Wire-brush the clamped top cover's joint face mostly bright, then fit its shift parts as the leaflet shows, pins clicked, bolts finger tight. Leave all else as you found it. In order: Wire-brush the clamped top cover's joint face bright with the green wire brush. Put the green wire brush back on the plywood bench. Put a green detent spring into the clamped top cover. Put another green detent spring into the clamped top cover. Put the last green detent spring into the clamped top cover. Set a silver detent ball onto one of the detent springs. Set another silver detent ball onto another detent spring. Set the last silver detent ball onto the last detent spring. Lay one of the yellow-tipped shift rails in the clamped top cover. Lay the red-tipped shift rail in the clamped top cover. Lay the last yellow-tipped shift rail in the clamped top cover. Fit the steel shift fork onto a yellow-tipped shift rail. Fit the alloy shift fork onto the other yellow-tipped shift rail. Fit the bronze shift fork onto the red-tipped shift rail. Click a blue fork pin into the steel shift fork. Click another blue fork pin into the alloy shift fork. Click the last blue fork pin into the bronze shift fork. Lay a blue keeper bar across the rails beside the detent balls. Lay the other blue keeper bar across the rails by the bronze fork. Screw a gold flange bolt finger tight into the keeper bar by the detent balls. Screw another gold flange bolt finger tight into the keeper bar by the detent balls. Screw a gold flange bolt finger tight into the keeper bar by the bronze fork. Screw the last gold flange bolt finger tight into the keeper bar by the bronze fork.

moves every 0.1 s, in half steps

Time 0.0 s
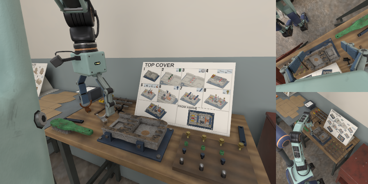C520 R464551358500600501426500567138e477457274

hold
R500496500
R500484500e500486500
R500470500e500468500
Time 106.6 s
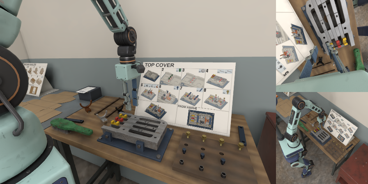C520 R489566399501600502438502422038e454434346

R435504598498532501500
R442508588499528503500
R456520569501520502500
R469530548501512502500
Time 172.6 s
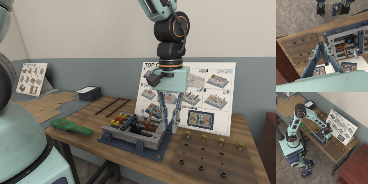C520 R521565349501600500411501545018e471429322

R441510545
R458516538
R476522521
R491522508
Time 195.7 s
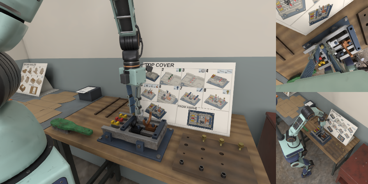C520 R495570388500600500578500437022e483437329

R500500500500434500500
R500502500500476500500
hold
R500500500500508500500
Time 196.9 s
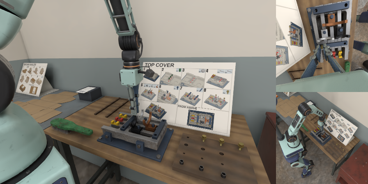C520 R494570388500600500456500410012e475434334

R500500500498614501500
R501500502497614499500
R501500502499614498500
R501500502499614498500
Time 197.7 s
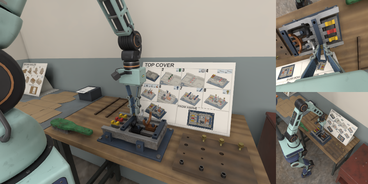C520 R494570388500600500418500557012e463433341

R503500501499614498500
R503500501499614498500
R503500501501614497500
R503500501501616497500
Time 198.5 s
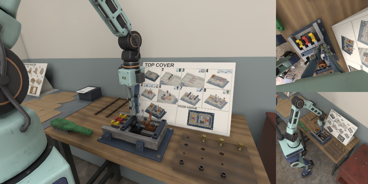C520 R494570389499600500569500572012e451435349

R502500499499614498500
R502500499499614498500
R502500499499614498500
R502500499499614498500
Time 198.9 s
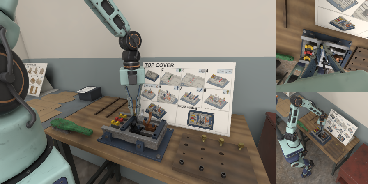C520 R494570389499600501600501495012e444437353

R502500499499614498500
R502500499499606498510
R502498499499568498500
R500500500
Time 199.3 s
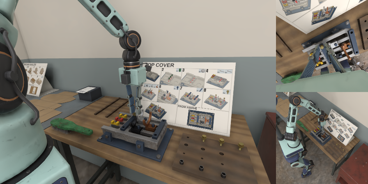C520 R494570388500600501578501437022e438440357

hold
hold
hold
R500500500498454501500
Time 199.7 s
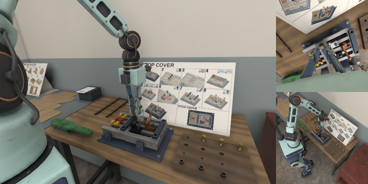C520 R494570388500600500580500441022e437441357

R500500500498408501500
R500500500500388500500
R497500499501386502500
R499500498501386502500
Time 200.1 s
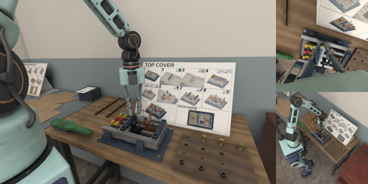C520 R494570388500600500598500520022e444437353

R502500499501386502500
R500500500500386500500
R500500500500384500500
R500500500501384502500
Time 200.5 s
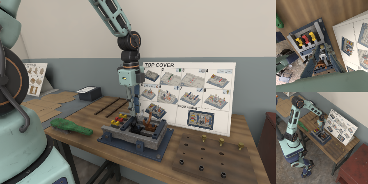C520 R494570388500600500548500588022e451435348

R500500500501386502500
R500500500500386500500
R500500500500386500500
R501500502501386502500
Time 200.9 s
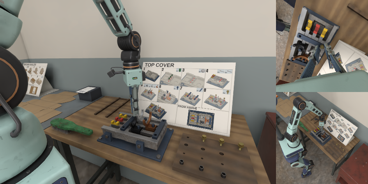C520 R494570388500600500464500593022e457434344

R501500502501384502500
R500500500500384500500
R499500498500384500500
R500500500501386502500
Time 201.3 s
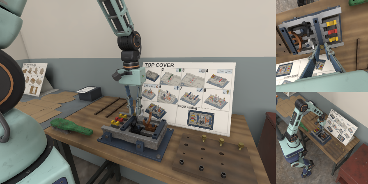C520 R494570388500600500405500532022e464433340

R500500500501386502500e521500489
R500500500500386500500
R498500501500386500500
R500500500500386500500
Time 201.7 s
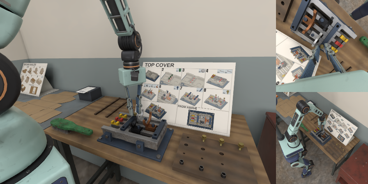C520 R494570389500600500414500449022e469434338

R502500499500386500500
R500500500501386502500
R500500500501386502500
R500500500500386500500
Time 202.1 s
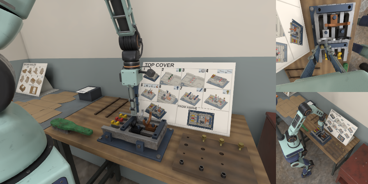C520 R494570389500600500473500404022e475435334

R500502500500386500500
R500502500501386502500
R500500500501388502500
R500500500501384502500
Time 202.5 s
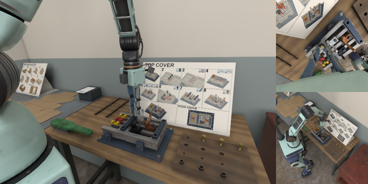C520 R494570388500600500564500424022e482437330

R500500500503392501478
R500500500503434501500
R499500498500476500500
R500500500
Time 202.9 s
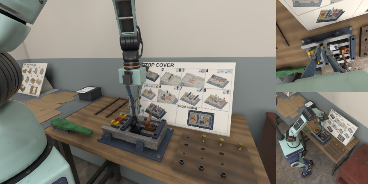C520 R495570388500600500590500456012e487438327

hold
hold
hold
hold
R500500500500546500500
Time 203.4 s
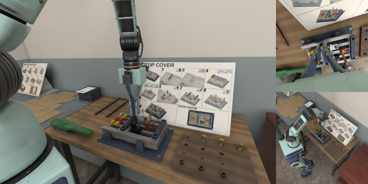C520 R495570388500600500587500451012e487438327

R500500500500592500500
R500500500499606498500
R500500500497606499500
R500500500497608499500
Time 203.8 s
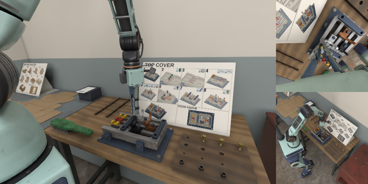C520 R495570388500600500526500404012e481436331

R500500500499610498500
R498500501499608498500
R498500501499608498500
R498500501498608501500
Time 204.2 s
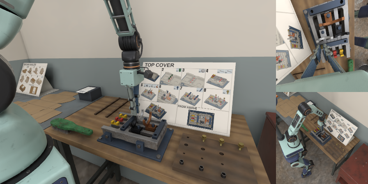C520 R494570388500600500447500415012e474434334

R500500500500608500500
R501500502499606498500
R499500503499608498500
R501500502500608500500
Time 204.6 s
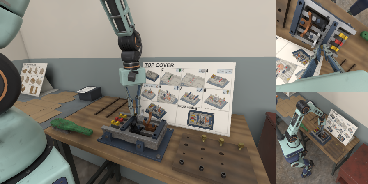C520 R494570388500600500404500471012e468434338

R501500502500608500500
R501500502499608498500
R501500502499606498500
R501500502500608500500
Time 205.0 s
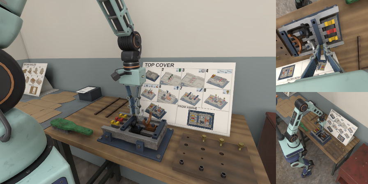C520 R494570388500600500418500558012e463433341

R501500502500610500500
R501500502499608498500
R503500501499608498500
R503500501499608498500
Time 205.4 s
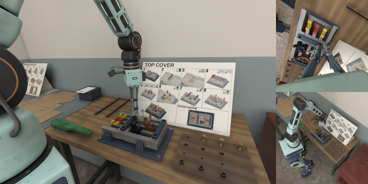C520 R494570388499600500486500599012e458434345

R503500501499608498500
R503500501499610498500e466506521
R502500499499608498500
R502500499499608498500
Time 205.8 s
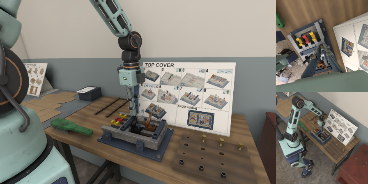C520 R494571389499600500555500584012e451435349

R502500499499608498500
R502500499499608498500
R502500499499608498500
R502498499499608498500
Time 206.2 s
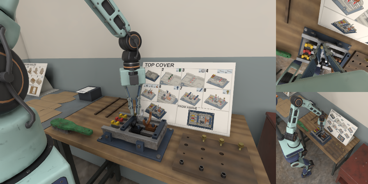C520 R494571389499600501598500517012e445437353

R502498499499604498500
R500498500499574498500
R500498500497544499500
R500498500497530499500
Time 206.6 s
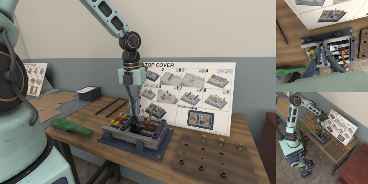C520 R494571389500600500592500461012e440439356

R500498500500526500500
R500498500502526499500
R500498500500528500500
R500498500500528500500
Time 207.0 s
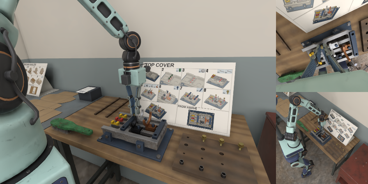C520 R494571389500600500581500441012e438440357

R500498500500526500500
R500498500499520498500
R500500500500492500500
hold
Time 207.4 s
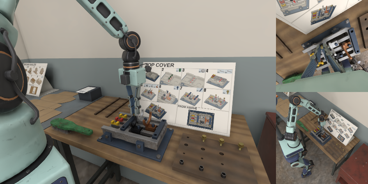C520 R494571389500600500578500437012e437441358

hold
hold
hold
R500500500500500500510
hold
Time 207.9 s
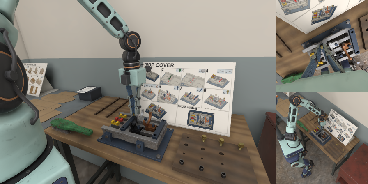C520 R494571389500600500578500438012e438441358

hold
hold
hold
hold
R500484500
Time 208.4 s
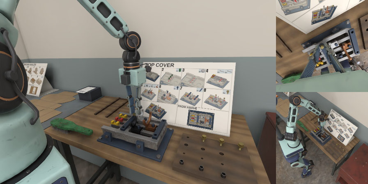C520 R494571389500600500578501438022e438441358

R502466499500496500500
R512448493500486500500
R530438485500470500500
R559444470498444501500
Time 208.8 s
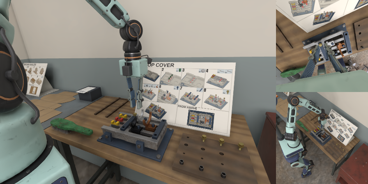C520 R496562387500600501583500444022e438436351

R585458459498418501500
R599478453501404502500
R599492451501398502500
R593498453500396500500
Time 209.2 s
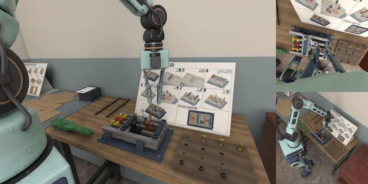C520 R514554378499600500600501502022e453434345

R592500456500394500500
R591504454500396500500
R591510454502398499500
R594520455502396499500
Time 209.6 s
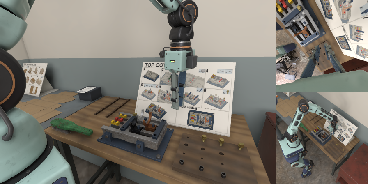C520 R537555367499600500561501579022e469436342

R594534455502400499500
R579550461502414499500
R561562469501432497500
R536562482501460497500
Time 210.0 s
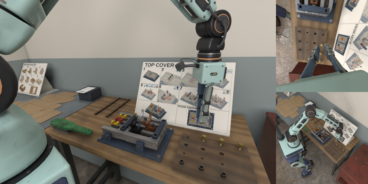C520 R555565358499600500501500600022e486444339

R518556490501482497500
R506544498
R500532500
R498516501
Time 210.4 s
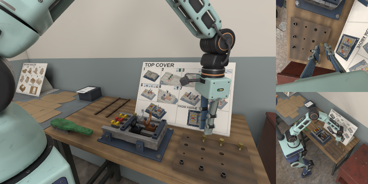C520 R557575357500600500493500600022e492449340

R500506500500500500500
R500500500
hold
R500502500
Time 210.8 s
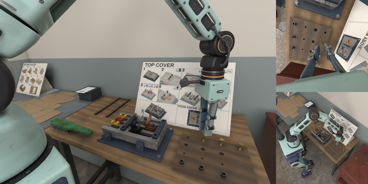C520 R557576357500600500493500600022e492449340

R500510500500502500500
R498520501
R498522501500502500500
R500520500
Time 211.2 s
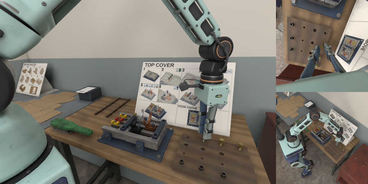C520 R557580357500600500495500600022e493451341

R499512498
hold
hold
R500500500500500500486
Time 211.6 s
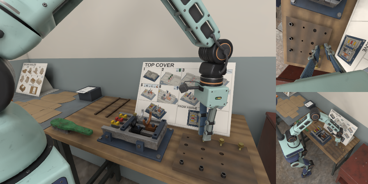C520 R557581357500600500495500600022e494452342

hold
hold
hold
hold
hold
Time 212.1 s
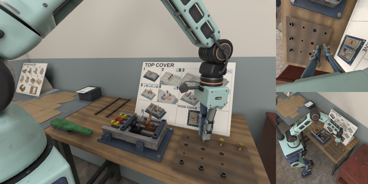C520 R557581357500600500495500600012e494452342

R500500500500500500495
hold
hold
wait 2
R500484500e490496507
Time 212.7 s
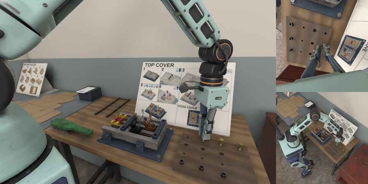C520 R557581357500600500495500600012e494452342

R500470500e484488503
R499458503e482480495
R498450501498496501500
R490438502500480500500
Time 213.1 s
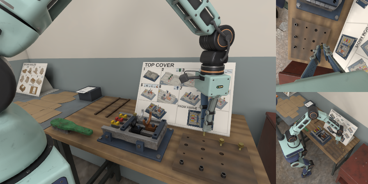C520 R556571357500600500491500600012e490448341

R478432505500460500500
R461434506501432502500
R450442506501410502500
R444456507499400503500
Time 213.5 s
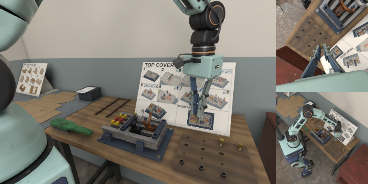C520 R549558358500600501448500585012e482438333

R440468508499398503500
R440478508501398502500
R440484508501400502500
R440490508501398502500
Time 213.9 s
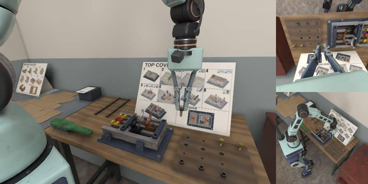C520 R534553360500600500401500515012e474431325

R443494509500398500500
R444496507501400502500
R444498507501398502500
R445500509501400502500
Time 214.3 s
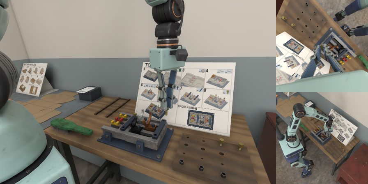C520 R522552362500600500418500443012e469427320

R445500509501398502500
R442498507501398502500
R441498506501398502500
R440500506501398502500
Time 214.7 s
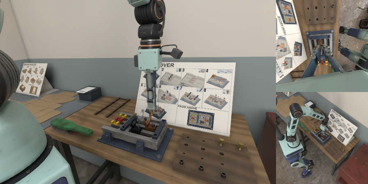C520 R509552364500600500482500402012e464425316

R440500508501398502500
R439500509501398502500
R439502509503404501500
R450504506503426501500
